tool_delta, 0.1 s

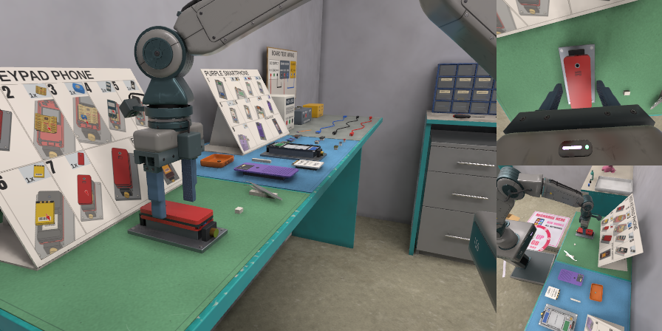R -119 199 506, 0 100 0, 45 0 89, 66. Camera 255, 0 27 96, 100 1 0

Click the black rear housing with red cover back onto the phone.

R494500458500500500524
